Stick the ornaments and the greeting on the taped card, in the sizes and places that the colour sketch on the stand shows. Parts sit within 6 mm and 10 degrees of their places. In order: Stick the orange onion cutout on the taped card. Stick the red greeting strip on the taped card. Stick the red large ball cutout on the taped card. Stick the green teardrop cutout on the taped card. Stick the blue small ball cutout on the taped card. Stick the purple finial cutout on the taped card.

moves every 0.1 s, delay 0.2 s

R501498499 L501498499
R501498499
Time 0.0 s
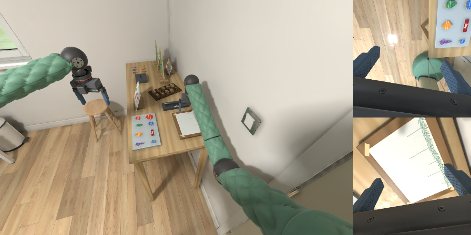C544 R524660428500600500600500495110e560650315 L405610383500600500600500495110e324570287 E503544

R503498498501500500500
R506497498502501500500
R509496497503501499500e509499502
R512495497504501498500e515499501
R515495495505502498500e519501499
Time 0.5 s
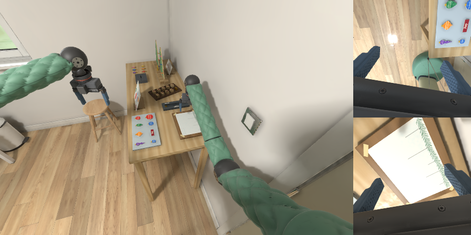C544 R525660428500600501600500494110e561651315 L405610383500600500600500495110e324570287 E503544

R517495493506502498500e521503497
R518494491507502498500e525504495
R519493489507501498500e529504493
R518493487508501498500e531503492
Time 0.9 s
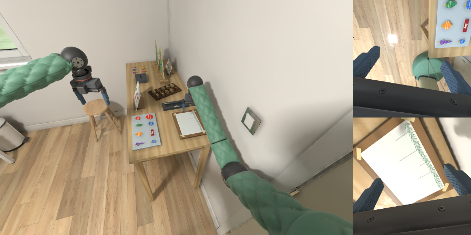C544 R531658426504600509600497492110e569653313 L405609383500600500600500495110e324570287 E503544

R501499500500500500500
hold
hold
hold
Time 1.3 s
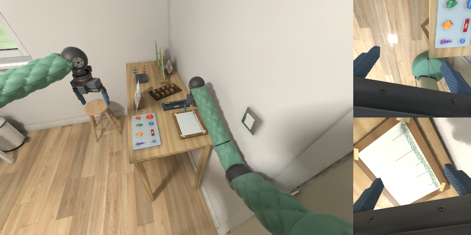C544 R533657425505599512600496491110e574654311 L405609383500600500600500495110e324570288 E503544

hold
R501498499 E502502
E518516
E544538
E567559
E573564
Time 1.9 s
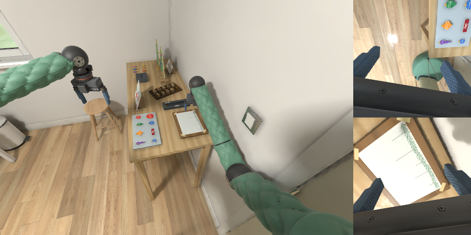C545 R535657425505599512599496490110e575654310 L407609384500600500600500494110e325570290 E504544

E557549
hold
hold
hold
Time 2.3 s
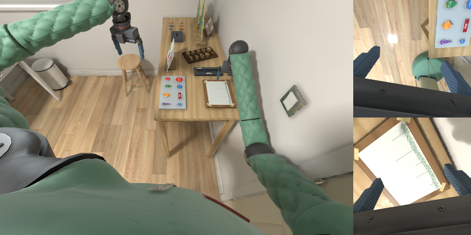C558 R587652413508599510593496464110e595648292 L453604408500600500595500467110e349564339 E519558

hold
hold
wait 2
B500502499
B500505498
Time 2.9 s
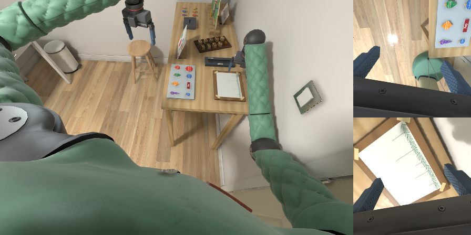C561 R596651410508599510591496459110e598648289 L462603411500600500593500463110e354563347 E522560

B500509496
B500513495
B499517493
B499521491
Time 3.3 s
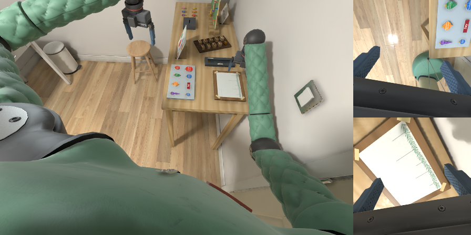C561 R596651410508599510591496459110e597648289 L461603411500600500593500463110e353563347 E522560

B500526488
B500529487
B500532486
B499536485
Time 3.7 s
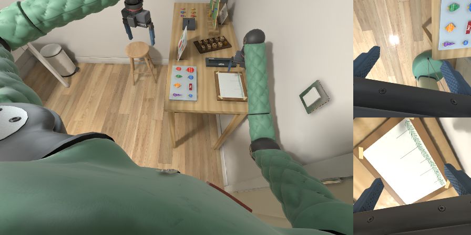C561 R595650410508599510591496459110e597648289 L461603411500600500593500463110e353563347 E522560

B500540483
B500543481
B500544481
B499547480
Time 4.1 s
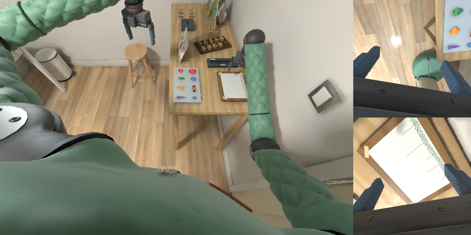C561 R596651410508599510591496459110e598648289 L461603411500600500593500463110e354563345 E522560

B500548479
B500551478
B500552478
B500553477
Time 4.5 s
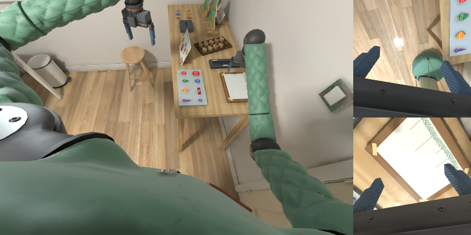C561 R596651410508599510591496459110e599648289 L461603411500600500593500463110e355563345 E522560

B500555476
B500555476
L501498498 B500555476
B500555476
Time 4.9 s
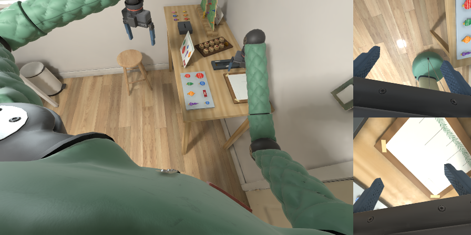C561 R596651410508599510591496459110e599647288 L461603411500600500593500463110e355563345 E522560

B499555476
B500554476
B500552478
B500550479
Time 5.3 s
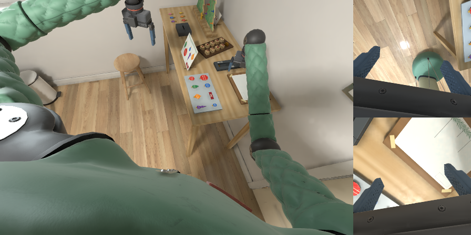C561 R596651410508599510591496459110e599647288 L461603411500600500593500463110e355563345 E522560

B500549478
B500547479
B500544481
B499540483
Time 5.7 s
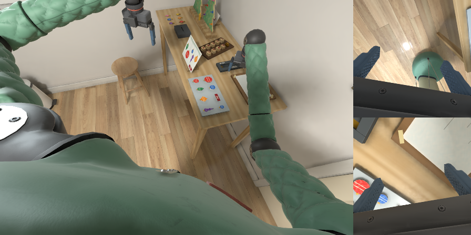C561 R596651410508599510591496459110e599648288 L462603411500600500593500463110e355563345 E522560

B499538483
B500536484
B500532486
B500528488
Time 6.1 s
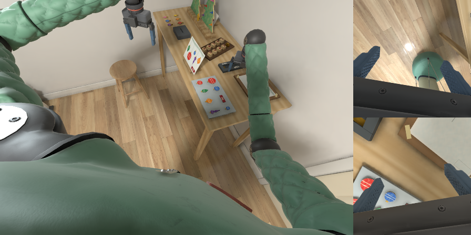C561 R596651409508599510591496459110e599648288 L462603411500600500593500463110e355563346 E522560

B500524490
B500521491
B499516493
B499511495
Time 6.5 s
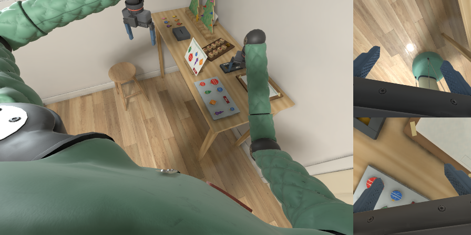C561 R596651410508599510591496459110e599648288 L462603411500600500593500463110e355563346 E522560

B500507497
hold
hold
hold
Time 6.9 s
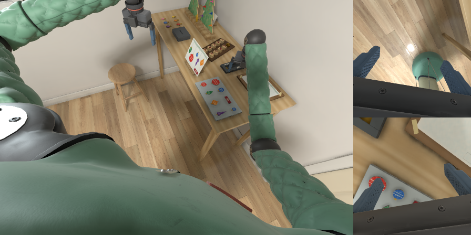C561 R596650409508599510591496459110e598648288 L462603411500600500593500463110e355563347 E522560

hold
hold
R496498495500494500500
R492499490500487500500
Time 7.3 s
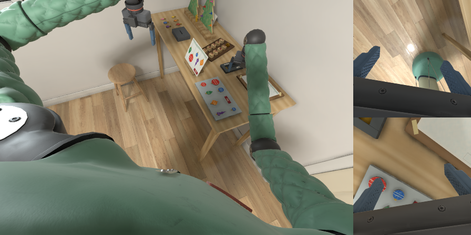C561 R596651410508599510591496459110e597648288 L461603411500600500593500463110e354563347 E522560

R488500485499480501500
R484500481498474501460
R481500478498468501460
R479501477498466501460
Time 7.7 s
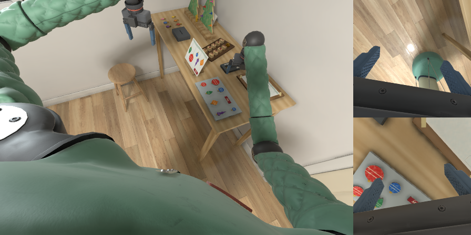C561 R592651406506599510598497480110e600649286 L461603411500600500593500463110e354563347 E522560

R478501476498464501460
R478501476498464500467e536489492
R479502476498464500500e554476495
R480502475498463500500e563466498
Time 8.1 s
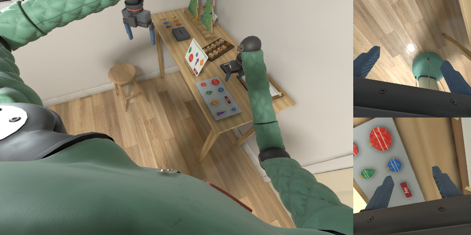C561 R583652397500600509596497528066e606650280 L461603411500600500593500463110e354563347 E522560

R480503475498463500500e558461502
R480504476498464500500e552457507
R480504476497464500500e544455510
R481505476497464500500e529467508
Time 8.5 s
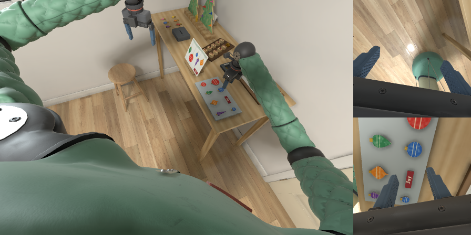C561 R574653387498600506569497572052e630639277 L461603411500600500593500463110e353563347 E522560

R480506476498463499500e515481505
R480509477499464499500
R481509478499465499500
R484511480499468499500
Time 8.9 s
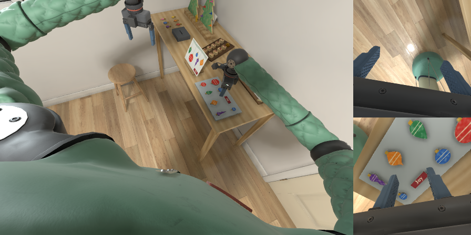C561 R566657378498600502524499597052e644626279 L461603411500600500593500463110e353563347 E522560

R487514483500472499500
R491514488500476499500
R496510493500482499500
R499506497500488500500
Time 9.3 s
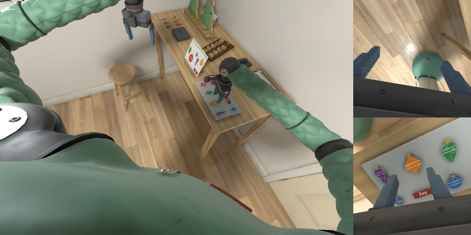C561 R560662370499600500480499598052e646624279 L461603411500600500593500463110e353563347 E522560

R500503498500494500500
hold
hold
R501498499500500500500
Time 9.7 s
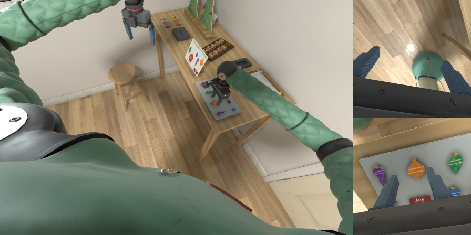C561 R559665369500600500465500594052e647622279 L461603411500600500593500463110e353563347 E522560

hold
R500499500
R501505502
R501512505
R502516505
R501515503
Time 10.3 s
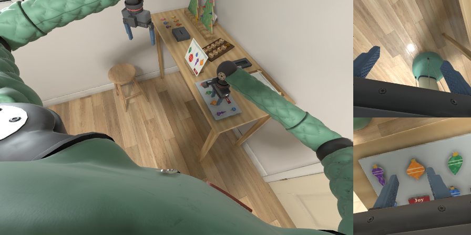C561 R559666370500600500465500594052e646623280 L461603411500600500593500463110e353563347 E522560

R501511501
R500506499
R500502499
R500501499
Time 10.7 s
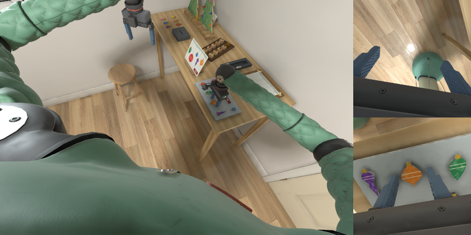C561 R559672372500600500465500594052e645624279 L461603411500600500593500463110e353563347 E522560

hold
hold
R501498498500501500483
hold
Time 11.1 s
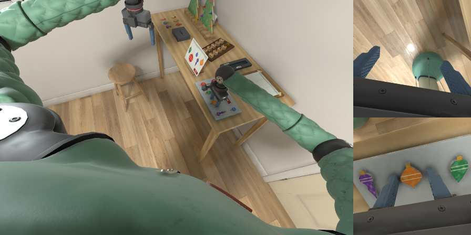C561 R559673372500600500465500594052e645625279 L461603411500600500593500463110e353563347 E522560

hold
R500499499
hold
R500499499500500500496
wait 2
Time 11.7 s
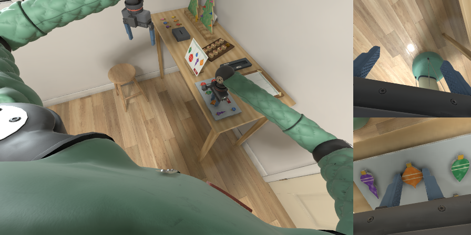C561 R559673372500600500466500594037e645625279 L461603411500600500593500463110e353563347 E522560

hold
hold
R501498498
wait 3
R502494499
R504490500
R512486502501505500500
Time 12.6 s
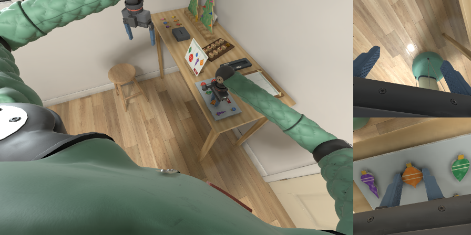C561 R559673372500600500466500594037e645625279 L461603411500600500593500463110e353563347 E522560

R520485503500512500500
R528486505500520500500
R532488507500527500500
R534491507500532500500
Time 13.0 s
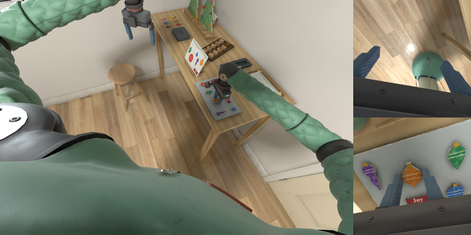C561 R564669373500600500473500596037e647623278 L461603411500600500593500463110e354563347 E522560

R536493507500535500500
R535494507500536500500
R535495507501536500500
R535495507500537500500
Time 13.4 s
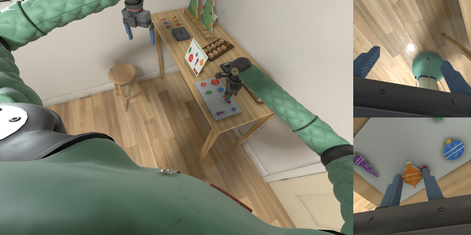C561 R577665376500600500516500599037e650624273 L461603411500600500593500463110e353563347 E522560

R536496507500537500500
R535497508500536499500
R536498508500536499500
R536497508500537500500
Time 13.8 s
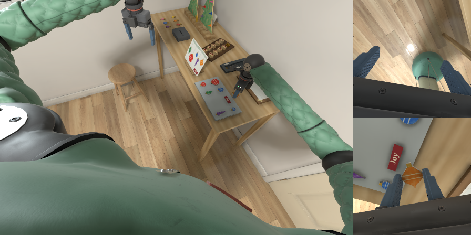C561 R591663380499600500563501577037e650627269 L461603411500600500593500463110e353563347 E522560

R536497507501537500500
R536499507501537499500
R536499507500536499500
R535499507500536500500
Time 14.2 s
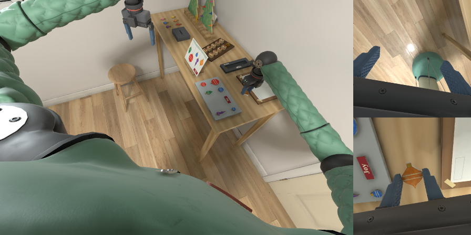C561 R606663383499600500594501535037e650629266 L461603411500600500593500463110e353563347 E522560

R535500507500536500500
R535501507500537500500
R535501508500536500500
R535501508501536499500
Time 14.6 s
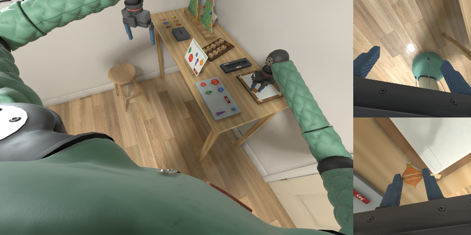C561 R620663387500600500599500484037e648632265 L461603411500600500593500463110e353563347 E522560

R536501507501536499500
R535503507500535499500
R534504507500533500500e493499512
R530505506500529500500
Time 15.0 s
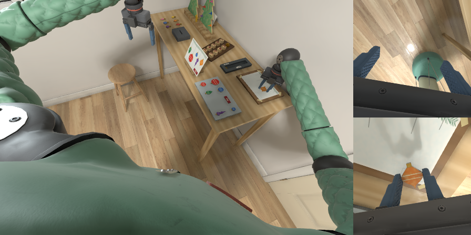C561 R635664390500600500578500437037e645634266 L461603411500600500593500463110e353563347 E522560

R524505504501523500500
R515505502501518499500
R507503500500512499500
R503501499500507500500
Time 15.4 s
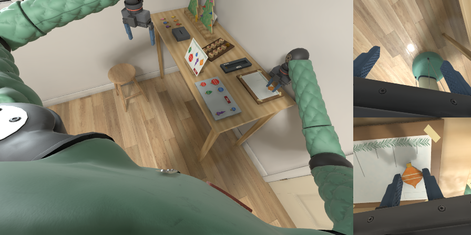C561 R647667393499600500545500411037e643634268 L461603411500600500593500463110e353563347 E522560

R501500499
hold
R500499499
hold
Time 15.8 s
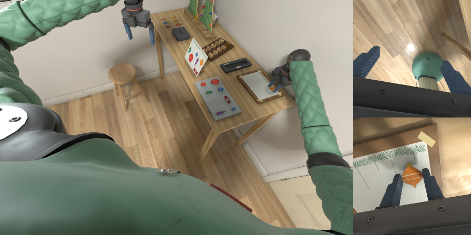C561 R649668394500600500534500406037e642635269 L461603411500600500593500463110e353563347 E522560

R499498495
R498499492
R498499491
R499499493
hold
